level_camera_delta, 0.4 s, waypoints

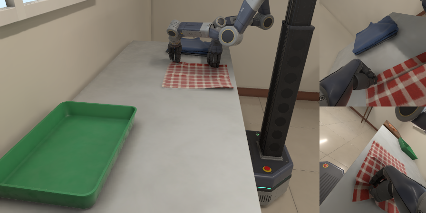R 323 517 1484, 0 100 -1, -23 -1 -97, 0, tips 16 43 121, 20 57 124, 4 59 124, -12 56 122, -28 57 109. L 107 505 1537, 5 100 1, -5 1 -100, 0, tips 14 -45 125, 21 -51 126, 4 -49 126, -13 -47 122, -28 -49 109. Base. Camera 531, 0 47 88, 100 0 0

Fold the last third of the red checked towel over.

R499500497t501513495i500490497m500494498r500497500l500498500 L500500500t504479492i499513495m501506497r500500500l500500500 B500500500
